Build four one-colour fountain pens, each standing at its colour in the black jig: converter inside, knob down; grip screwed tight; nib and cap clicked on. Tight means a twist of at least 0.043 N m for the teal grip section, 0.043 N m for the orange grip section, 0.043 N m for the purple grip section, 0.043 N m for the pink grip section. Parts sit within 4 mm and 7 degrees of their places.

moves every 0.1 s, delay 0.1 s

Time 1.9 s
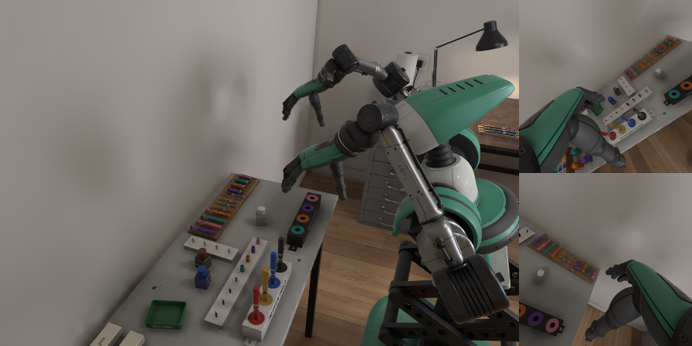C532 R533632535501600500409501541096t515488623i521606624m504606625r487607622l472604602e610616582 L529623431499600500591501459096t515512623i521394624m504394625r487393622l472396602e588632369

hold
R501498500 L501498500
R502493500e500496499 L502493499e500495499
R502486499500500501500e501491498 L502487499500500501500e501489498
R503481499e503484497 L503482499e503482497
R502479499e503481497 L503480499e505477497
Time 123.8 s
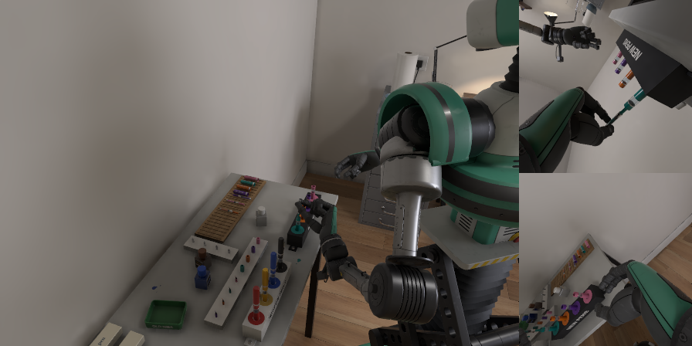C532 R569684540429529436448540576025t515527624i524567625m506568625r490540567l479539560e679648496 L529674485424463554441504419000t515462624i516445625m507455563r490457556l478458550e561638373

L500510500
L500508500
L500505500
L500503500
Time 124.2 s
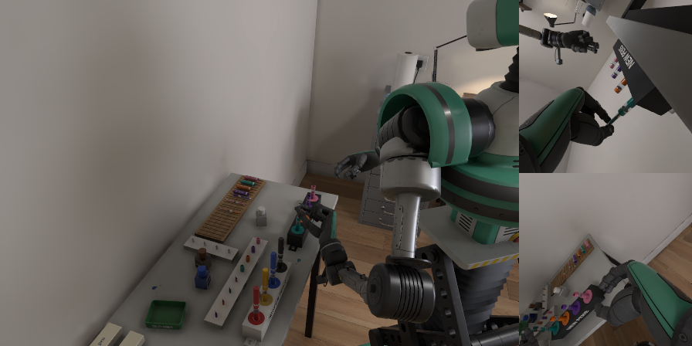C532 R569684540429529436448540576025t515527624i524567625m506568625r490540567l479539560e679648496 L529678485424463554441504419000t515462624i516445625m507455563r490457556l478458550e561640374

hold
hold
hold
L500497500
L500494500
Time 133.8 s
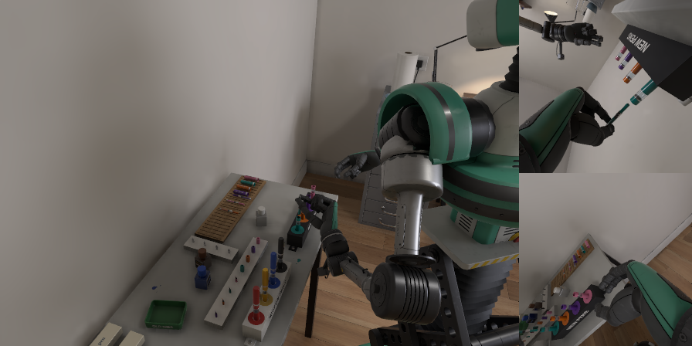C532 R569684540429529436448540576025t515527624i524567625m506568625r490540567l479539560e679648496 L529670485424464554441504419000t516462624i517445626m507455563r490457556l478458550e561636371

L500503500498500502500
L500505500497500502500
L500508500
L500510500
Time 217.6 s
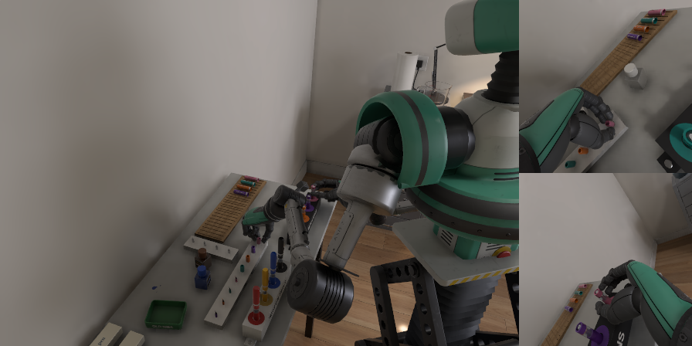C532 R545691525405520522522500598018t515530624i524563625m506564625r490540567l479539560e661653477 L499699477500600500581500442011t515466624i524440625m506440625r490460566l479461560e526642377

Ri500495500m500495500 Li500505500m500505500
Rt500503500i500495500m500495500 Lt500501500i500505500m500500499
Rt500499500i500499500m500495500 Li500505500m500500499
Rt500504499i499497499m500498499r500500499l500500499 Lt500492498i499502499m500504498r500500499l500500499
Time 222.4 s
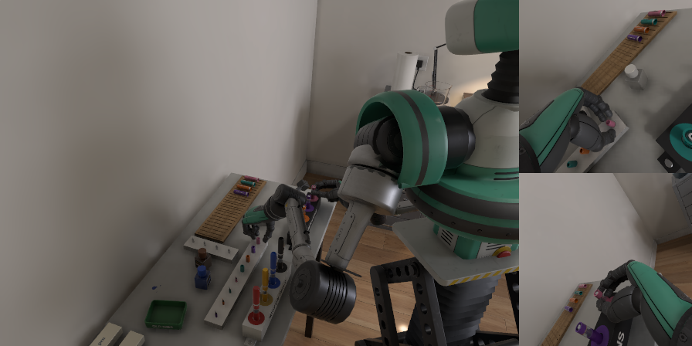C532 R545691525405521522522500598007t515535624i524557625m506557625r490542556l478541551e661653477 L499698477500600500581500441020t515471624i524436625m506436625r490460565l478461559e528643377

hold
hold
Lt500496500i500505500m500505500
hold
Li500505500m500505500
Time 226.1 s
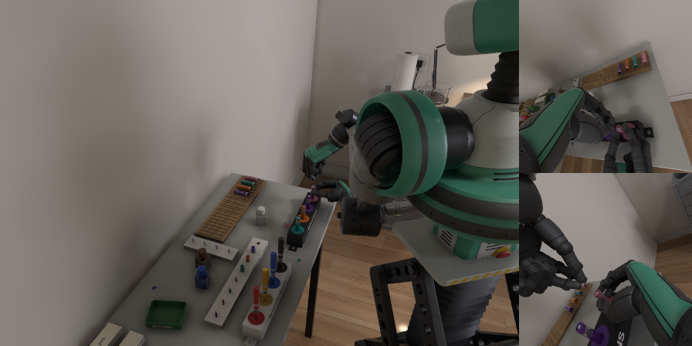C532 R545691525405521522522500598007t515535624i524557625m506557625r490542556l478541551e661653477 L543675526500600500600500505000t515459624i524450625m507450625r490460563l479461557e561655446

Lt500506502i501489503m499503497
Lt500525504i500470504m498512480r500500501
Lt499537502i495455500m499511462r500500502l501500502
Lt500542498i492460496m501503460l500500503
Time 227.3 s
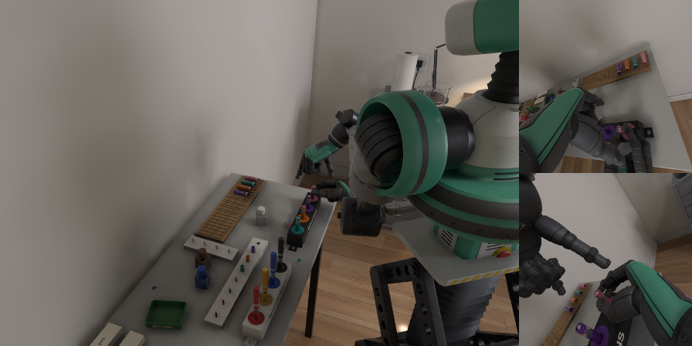C532 R545691525405521522522500598008t515534624i524557625m506558625r490542556l478541551e661653477 L543675526500600500600500504065t515510624i515402626m506456574r490460566l478461559e561655446

Rt500499500i500502500m500502500 L481497490500512500500t500487500i500506499e471506484
Rt500499500i500502500m500502500 L474498483500515500500t500488500i500507499
R502500499t500498500i500502500m500502500 L472501477500515500500t500488500i500511500
R509499498500499500500t500493500i500508500m500507500r500499502l500499501 L472504474500514500500t500487500i500511500
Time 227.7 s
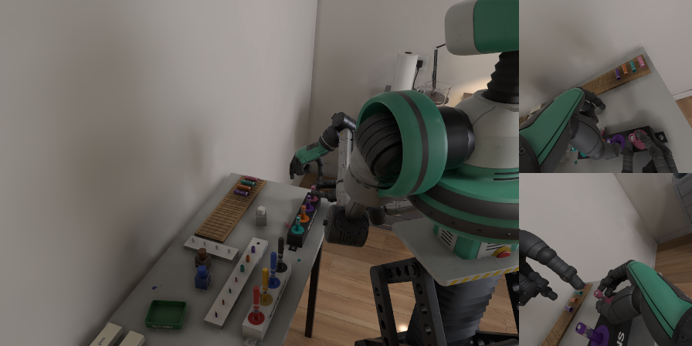C532 R545691525405521522522500598012t515532624i524559625m506560625r490542556l478541551e661653477 L534674521500600500599500487044t515494624i515413625m506456574r490460566l478461559e551657440

R520498496499497499500t500494500r500499504l500499503 L473508471500512500500t500489500i500512500
R530497496497495499500t500496500l501498506 L475510471500511500500t500490500i500512500
R539495498496492498500r500499506 L479513472500509500500t500491500i500512500
R544492502495488497500e554481516 L484513476500507500500t500491500i500506500e495501465
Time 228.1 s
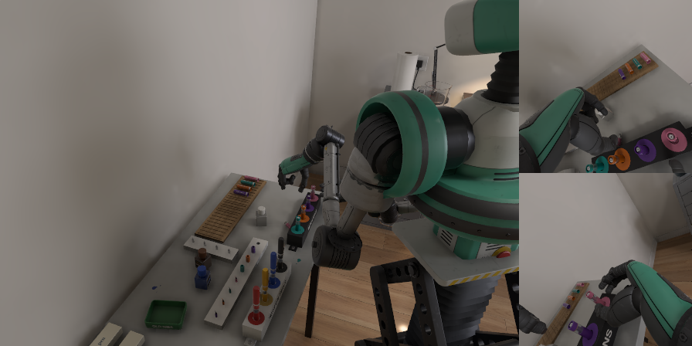C532 R554691523404522516517502598025t515526624i524567625m506567625r490541560l478539555e670652477 L523678510500600500595500470023t515480624i515428626m506457574r490460566l478461559e543660424

R543489509493484496500r500499505l500500503e553470523 L490511483500505500500t500492500i500506500
R538487516491480495500r500500502e545463527 L495507490t500498499i500506499m500500499
R529486523489477495500r500500502e532459531 Lt500501500i500502500m501500500
R519487527488476494500l501500501 L499501499t500498499i500503499m500500501
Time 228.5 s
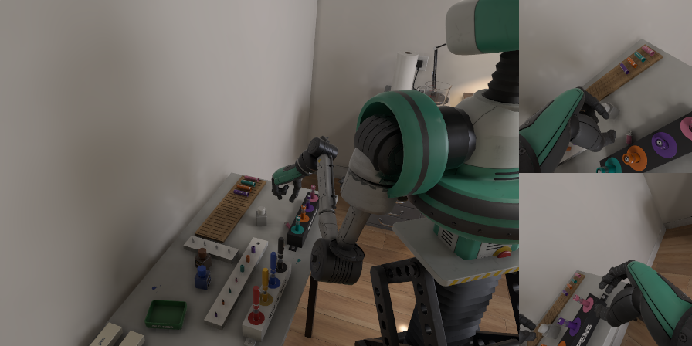C532 R570686526405528491494513599026t515526624i524567625m506567625r490540565l478539559e691642485 L519682504500600500593500464011t515472624i515436625m506457574r490460566l478461559e541659413

R508489530488475494500 Lt501491498i501508498m500500499r500499499l501500499
R498492529489475494500 Lt500498500i499500500m499500500r500500501l501500500
R489497526489476493500 Lt500498500i500503500m500500499r499500500
R485500520490479493500 Lt499503501i499495501m500500501r500500501l500500501
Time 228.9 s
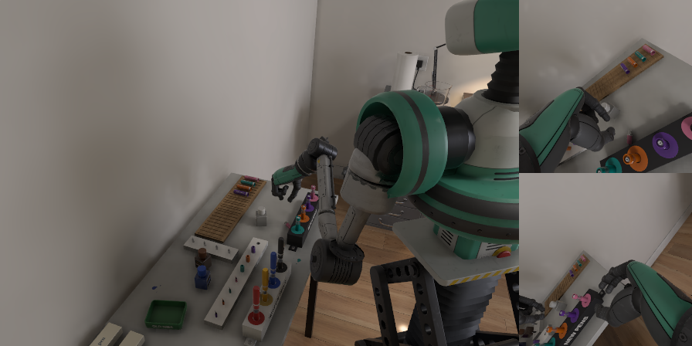C532 R573683536416530454463530588026t515526624i524567625m506567625r490540566l479539559e692628497 L519682504500600500593500464006t515469623i516439625m506457574r490460566l479461559e541660413

R486502513493484495500 Lt500502501
R491502506496490497500
hold
hold
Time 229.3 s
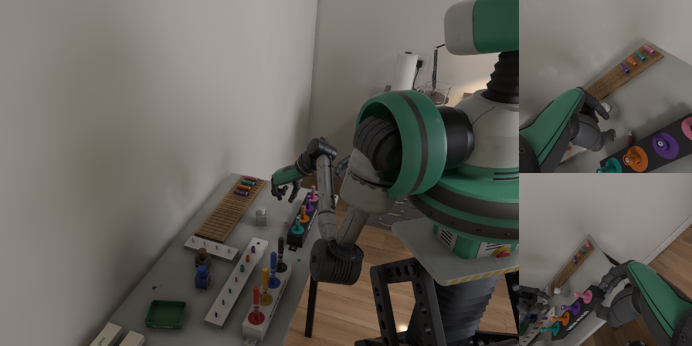C532 R569683540429529436448540575026t515526624i524567625m506567625r490540566l479539559e677626504 L518682504500600500593500465010t515471624i515436625m506457575r490460566l479461560e541660413

hold
hold
R499500500 Le493498499
Le474493498
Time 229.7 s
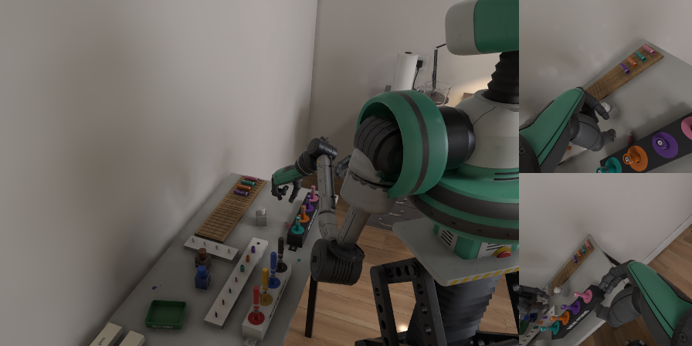C532 R569683540429529436448540576026t515526624i524567625m506567625r490540566l479539559e677626504 L519682504500600500594500465010t515471624i515436625m506456575r490460566l479461560e541660413

Le457486498
L500500500e451480499
Le452476502
Le455474504
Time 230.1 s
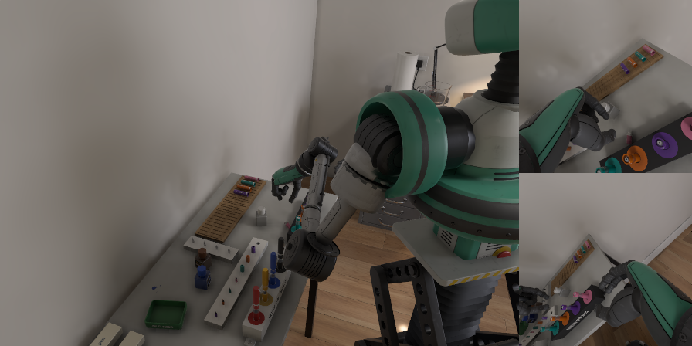C532 R569683540429529436448540576026t515526624i524567625m506567625r490540566l479539559e677626504 L519682504500600500594500465010t515471624i515436625m506456575r490460566l479461560e526655413

Le458473506
Le462471508
Le466469510
Le469469511
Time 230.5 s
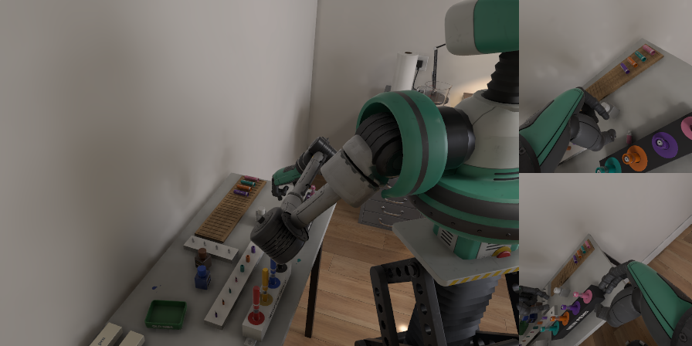C532 R569683540429529436448540576026t515526624i524567625m506567625r490540566l479539559e677626504 L519682504500600500594501465010t515471624i515436625m506456575r490460566l479461560e509643416

Le473469512
L501500499e477470512
Le480470512
Le483472512
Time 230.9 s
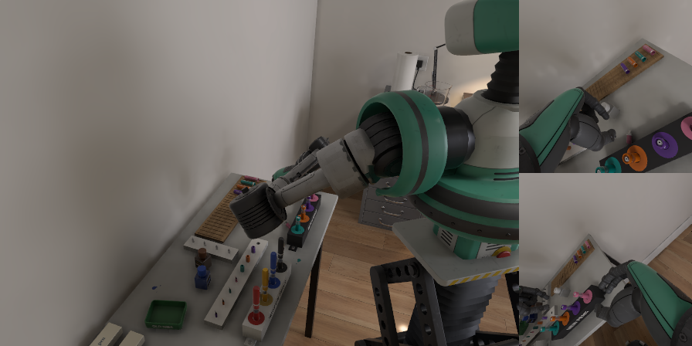C532 R569683540429529436448540576026t515526624i524567625m506567625r490540566l479539559e677626504 L519682504500600500594500465010t515471624i515436625m506456575r490460566l479461560e498631421

Le486473512
Le488474512
Le490475512
Le492477512
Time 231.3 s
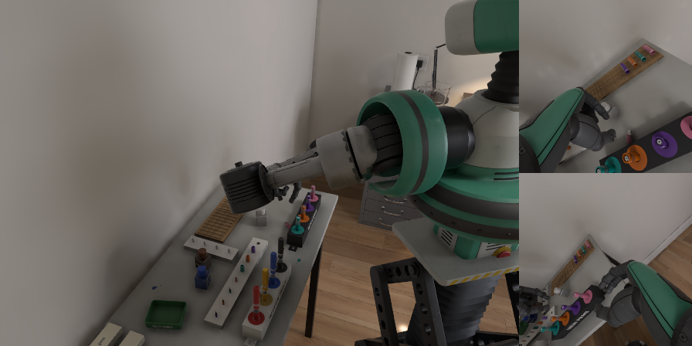C532 R569683540429529436448540576026t515526624i524567625m506567625r490540566l479539559e676626504 L519682504500600501594500465010t515471624i515436625m506456575r490460566l479461560e492619427

Le493477512
L500500499e494477512
Le496478512
Le497479512
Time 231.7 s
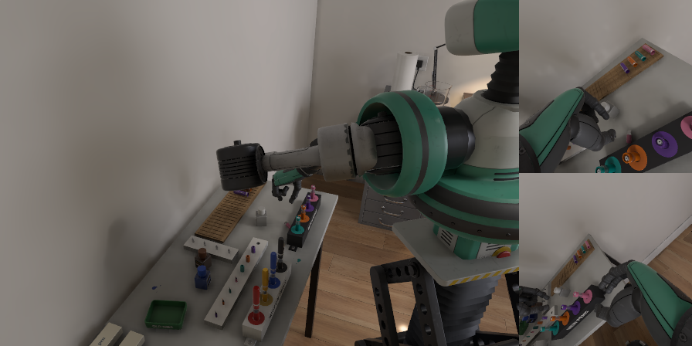C532 R569684540429529436448540576026t515526624i524567625m506567625r490540566l479539559e677626504 L519682504500600501593500464010t515471624i515436625m506456575r490460566l479461560e489610432

Le498478513
L500500500499500500500e499480513
Le500487509
hold
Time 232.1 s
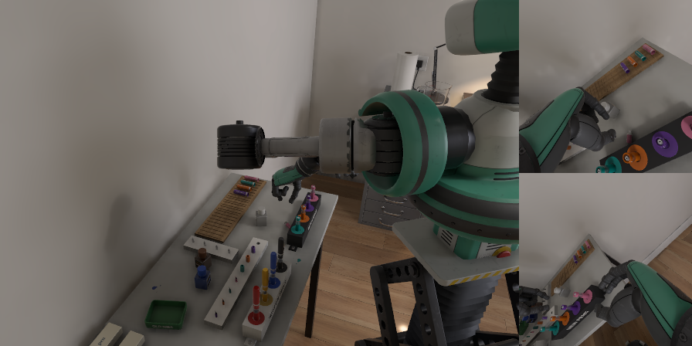C532 R569683540429529436448540576026t515526624i524567625m506567625r490540566l479539559e676626504 L519682504500600500593500464010t515471624i515436625m506456575r490460566l479461560e489601437

hold
hold
L500501499498497500500
L500502500497492499500
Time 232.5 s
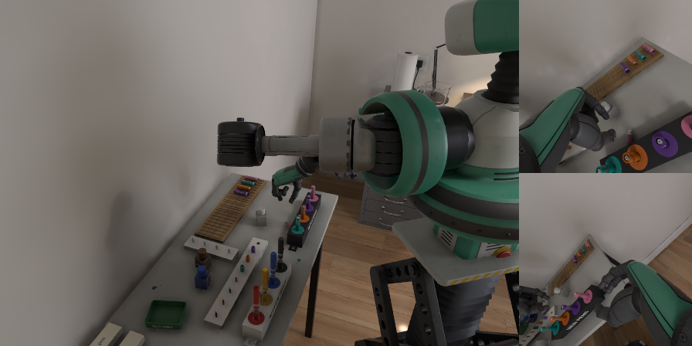C532 R569683540429529436448540576026t515526624i524567625m506567625r490540566l479539559e676626504 L519682504500600500594500465010t515471624i515436625m506456575r490460566l479461560e489600438

L500504501494485499500
L500506501491480498500
L500507501489476498500
L500508501488475498500
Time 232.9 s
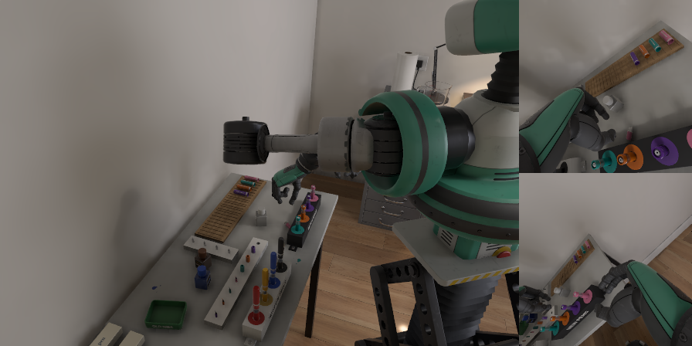C532 R569683540429529436448540576026t515526624i524567625m506567625r490540566l479539559e677626504 L519684504503599490599496487010t515471624i515436625m506456575r490460566l479461560e491602443

L500508501488475498500
L500508501488475498500e514508523
L500508501488474498500
L499507501489474498500
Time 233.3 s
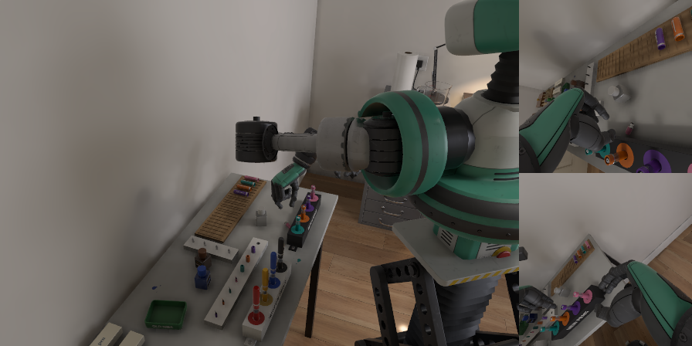C532 R569683540429529436448540576026t515526624i524567625m506567625r490540566l479539559e677626504 L519688503512596476597494525010t515471624i515436625m506456575r490460566l479461560e497606453

L499507500489476498500
L499507499490478499500
L500506500492483499500e512506512
L500504500495489499500e508501509
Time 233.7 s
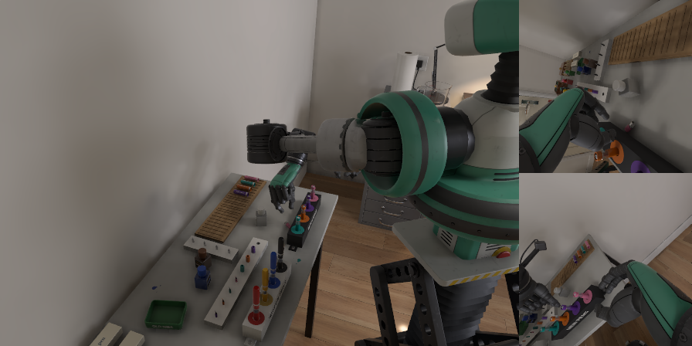C532 R569683540429529436448540576026t515526624i524567625m506567625r490540566l479539559e677626504 L519690503523592468583499556010t515471624i515436625m506456575r490460566l479461560e503611459

hold
hold
L500500499500500500500
hold
hold
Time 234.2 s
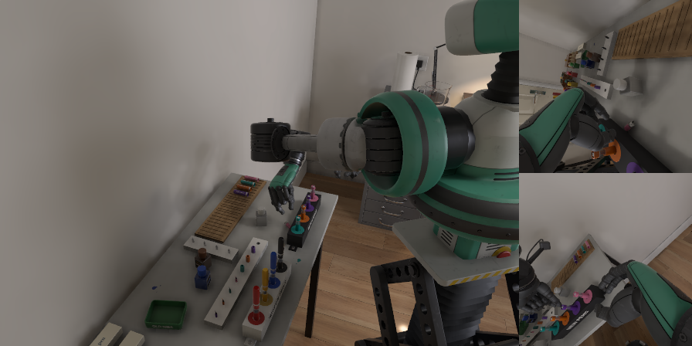C532 R569683540429529436448540576026t515526624i524567625m506567625r490540566l479539559e677626504 L519691503526590466579500562010t515471624i515436625m506456575r490460566l479461560e505611462

L500503500
L500508500500501500500
L501515499500502500500
L502519499500503500500
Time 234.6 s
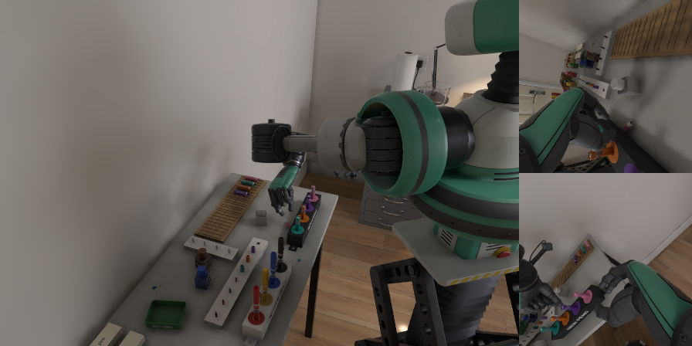C532 R569683540429529436448540576026t515526624i524567625m506567625r490540566l479539559e677626504 L519693503526590466579500561010t515471624i515436625m506456575r490460566l479461560e506612462

L502520499
L503518499501502501500
L502514499
L502512499
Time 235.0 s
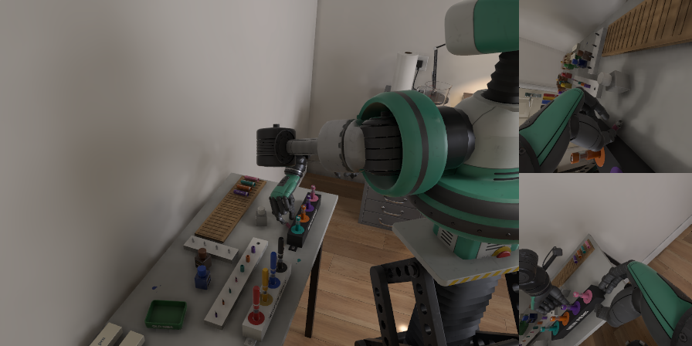C532 R569683540429529436448540576026t515526624i524567625m506567625r490540566l479539559e677626504 L520701503524591466581500558010t515471624i515436625m506456575r490460566l479461560e509616463

L502510499
L502508499
L501506499
L500504500
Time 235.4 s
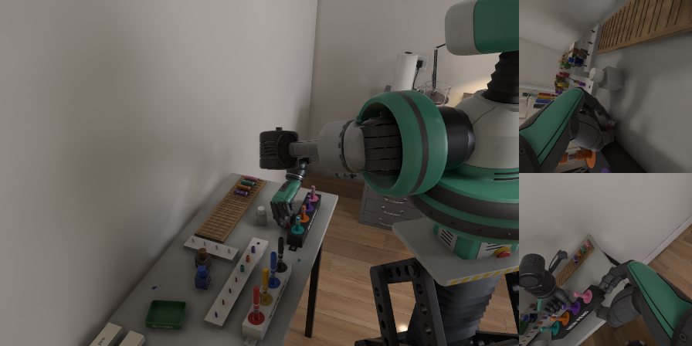C532 R569683540429529436448540576026t515526624i524567625m506567625r490540566l479539559e677626504 L521705502524591466581500558010t515471624i515436625m506456575r490460566l479461560e511618463

hold
Lt501500500
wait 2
Lt501495500i501504500
hold
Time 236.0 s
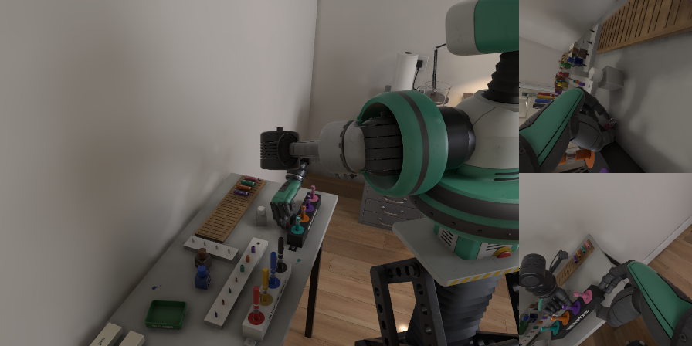C532 R569683540429529436448540576026t515526624i524567625m506567625r490540566l479539559e677626504 L521705502524591466581500558010t514471624i515436625m506456575r490460566l479461560e511618463

Li501505500
Lt501495500i501506500
L501503500500500499500t501495500i501506500
Lt500495500i501507500
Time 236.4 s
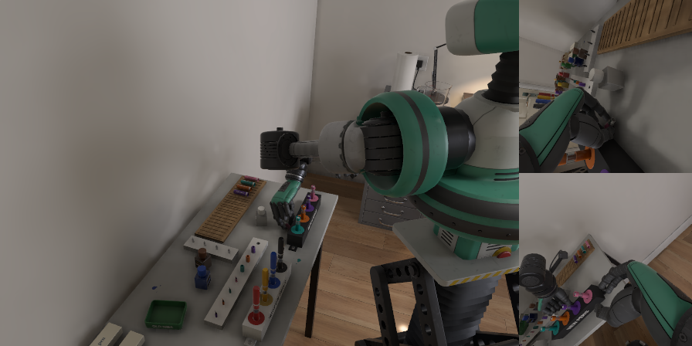C532 R569683540429529436448540576026t515526624i524567625m506567625r490540566l479539559e677626504 L520705502524591466581501558003t515465624i515438626m506457575r490460566l479461560e511618463

Lt500495500i501508499
Lt500498499i501506498
Lt501495498i502510497m500500498r500500499l500500499
Lt501491496i502514495m500500497r500500497l500500497
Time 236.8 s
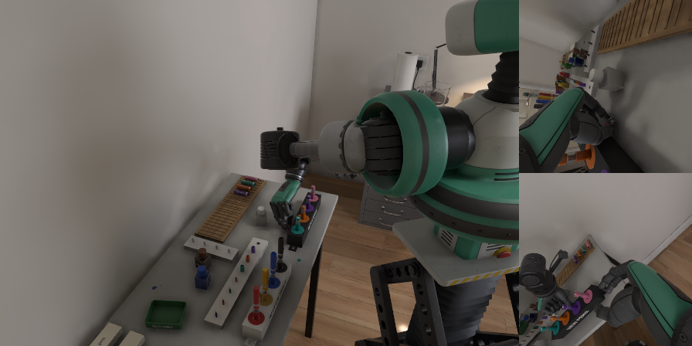C532 R569683540429529436448540576026t515526624i524567625m506567625r490540566l479539559e677626504 L520705502524591465581501558000t515463625i515439627m506457574r490460566l479461560e511618464

Lm500500497
Li503515495m500500497r500500497l501500497
Lm500500497r500500497l501499498
Lt501492498m500500497l501499498
Lm500500497r500500497l500500498
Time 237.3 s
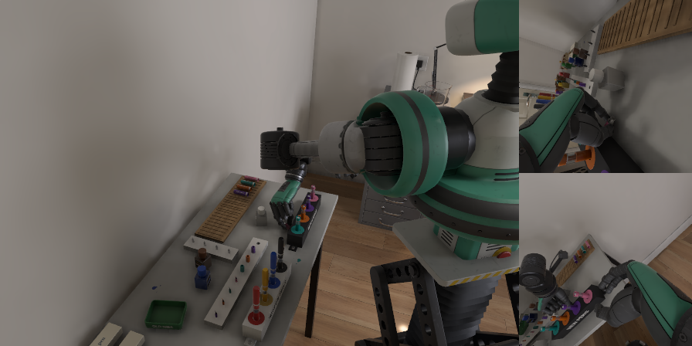C532 R569683540429529436448540576026t515526624i524567625m506567625r490540566l479539559e677626504 L520705502524591465581501558000t515462624i516440626m506456570r491460562l479460556e511618464

hold
L502503501m500500497r500500497l500500498
hold
Lm500500497r499499498l500499498
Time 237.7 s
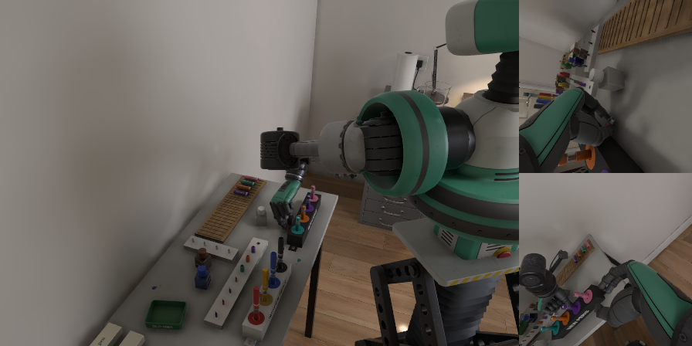C532 R569683540429529436448540576026t515526624i524567625m506567625r490540566l479539559e677626504 L520705502524591465581501558000t515462624i516440626m506456567r491460559l479460554e511618464

L502502501
L501500501m500499497
L501496501r500499499l500499499
L499489501
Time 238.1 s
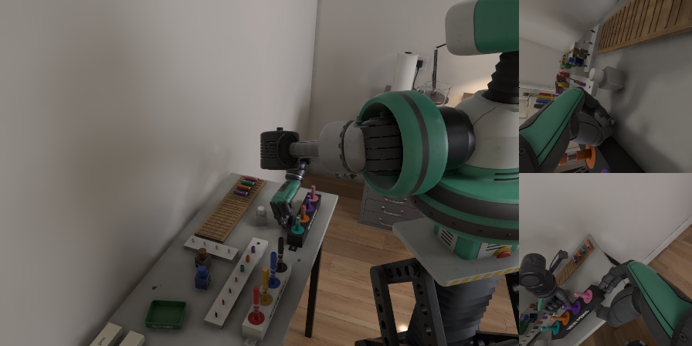C532 R569683540429529436448540576026t515526624i524567625m506567625r490540566l479539559e677626504 L521705502524591465581501558000t515462624i516441626m507456564r490459557l479459552e511618464

L497483501t501493498i500508498r500498499
L495480501t502495498i500505498m500500502r500499501l500500501e492488498
L496479501m500501503r500500502l501501502e492487499
L496482501i501506498m500501504
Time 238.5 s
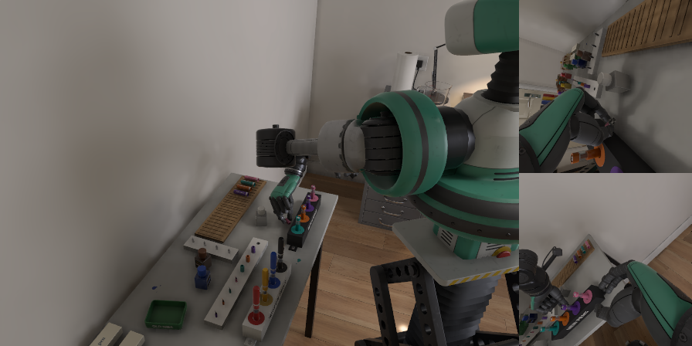C532 R569683540429529436448540576026t515526624i524567625m506567625r490540566l479539559e677626504 L520699503525591466581500558000t515463625i516442626m507455563r490458557l478458551e508615463

L497488501r500501502l501501502
L498493500
hold
L500499500
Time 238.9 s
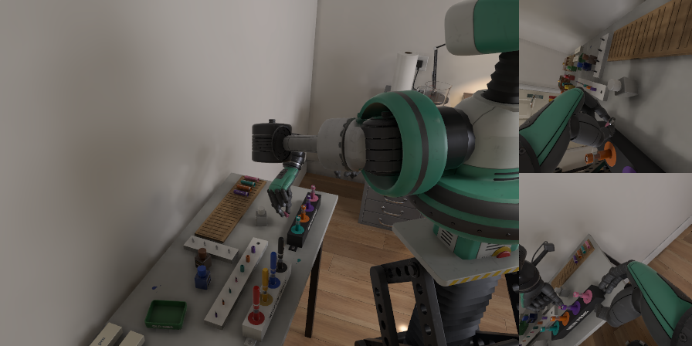C532 R569683540429529436448540576026t515526624i524567625m506567625r490540566l479539559e677626504 L518694503525591466581500558000t516463624i516441626m507456567r490459559l479460554e506612462

hold
hold
L500498500500504500500
L500497501500509500500
L499495502500517500500
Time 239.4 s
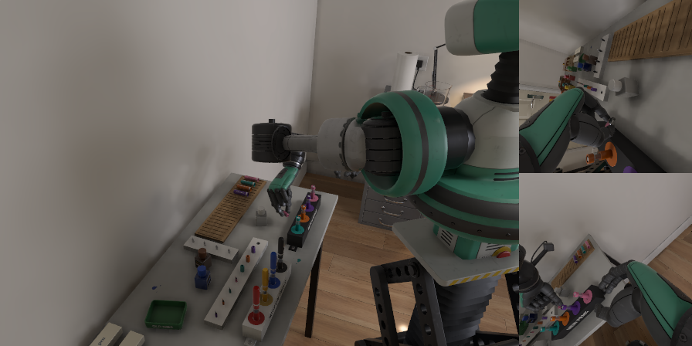C532 R569683540429529436448540576026t515526624i524567625m506567625r490540566l479539559e677626504 L518693503524591465582500557000t516463624i516441626m507456567r490459560l479460554e506612462

L499494502500523500500
L499493502500526500500
L499492502499528500500t500493498i501507498
L499491503499528500500i501508498e495488499
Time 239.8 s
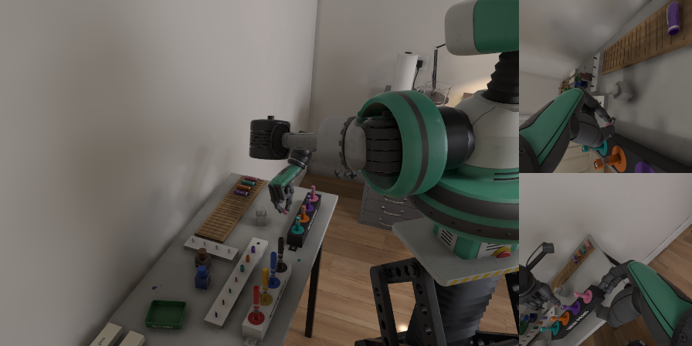C532 R569683540429529436448540576026t515526624i524567625m506567625r490540566l479539559e677626504 L517691504513591460595500531000t516463624i516441626m507456567r490459560l479460554e505609462

L500490504499528500500t499491498i501509498m500500499r500499499l500500499e495486499
L501490505498528500500t500490497i501510497m500499498r500499498l500499498
L501490505497529500500t500491497i501509497
L502489505497528501500t501493498i501508498
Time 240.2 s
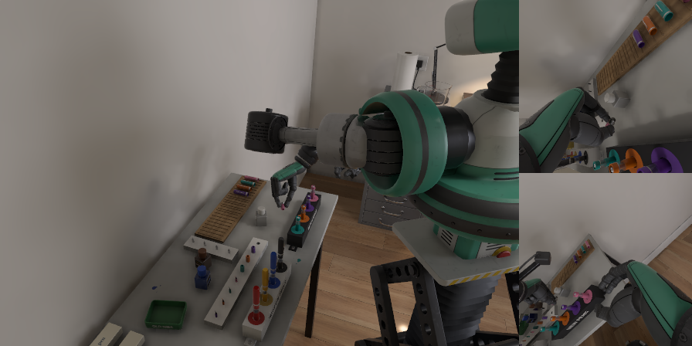C532 R569683540429529436448540576026t515526624i524567625m506567625r490540566l479539559e676626504 L517687506495590456600500490000t515463624i516442626m507456566r490458559l479459553e503604461

L503489506497528501500t501492497i501509497m500500499
L505490507495528502500t501493498i501508498
L506491508495528503500t501494498i501507498m500501500e500489503
L508491508494527504500t501492498i501507498l500500501e501488505
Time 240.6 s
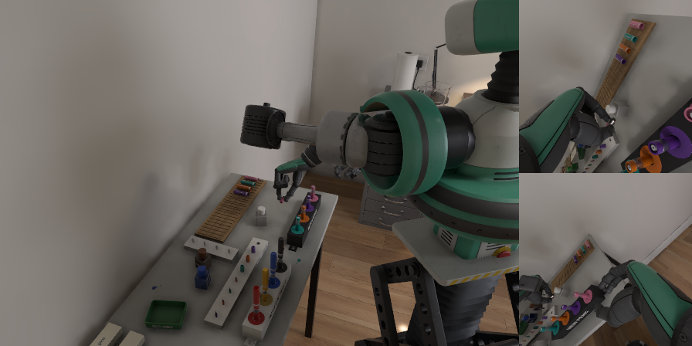C532 R569683540429529436448540576026t515526624i524567625m506567625r490540566l479539559e676626504 L517683508475587457587500451000t515463624i516442626m507455564r490458558l479459552e501601460

L510491508494526505500t501494498i501506498m500500502r500500501l500501501e502488506
L511493508493526506500m500500502l500501502
L511494508493525508500r500500502
L512495507494525510500
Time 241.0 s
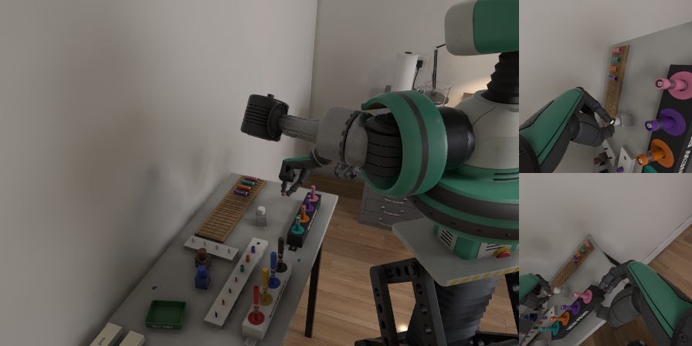C532 R569683540429529436448540576026t515526624i524567625m506567625r490540566l479539559e677626504 L520679512453580463563500422000t516463624i516442626m507456566r490458558l478459553e502596463

L513496508494524511500m500500501
L514497508495524512500e512494514
L514498508495523514500e515494516
L515499507496523515500r500501500e518498517
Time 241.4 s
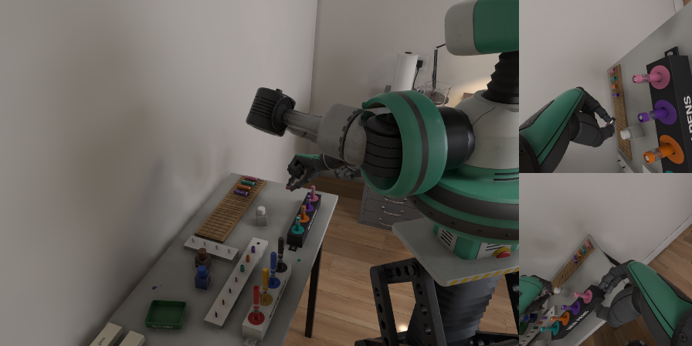C532 R569683540429529436448540576026t515526624i524567625m506567625r490540566l479539559e677626504 L525677515431568477532501405000t516463624i516442626m507456567r490458560l478460554e506594467

L515500506497522516500
L514502506498522518500e515510512
L514502506500521519500e511517507
L514504505501520519500e509522504
